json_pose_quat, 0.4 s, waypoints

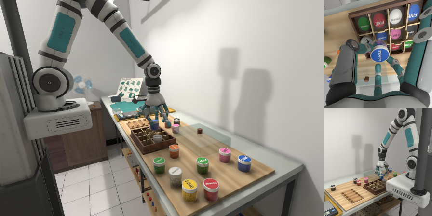R 465 -60 999, 3 1 -100, 93 37 3, 49, tips 0 -32 145, 113 -37 129, 18 23 149, -21 30 147, -112 -37 130. Base. Camera 138 -745 1264, 45 85 -25, 88 -48 -4
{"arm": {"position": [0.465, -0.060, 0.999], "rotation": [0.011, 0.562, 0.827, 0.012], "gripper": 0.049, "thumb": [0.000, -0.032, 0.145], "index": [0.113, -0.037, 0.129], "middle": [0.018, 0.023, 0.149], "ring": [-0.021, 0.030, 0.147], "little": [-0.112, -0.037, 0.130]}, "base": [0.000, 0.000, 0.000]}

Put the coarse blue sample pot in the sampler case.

{"arm": {"position": [0.463, -0.043, 0.979], "rotation": [0.008, 0.543, 0.840, 0.012], "gripper": 0.034, "thumb": [0.000, -0.024, 0.142], "middle": [0.012, 0.010, 0.144]}, "base": [0.001, 0.000, 0.000]}
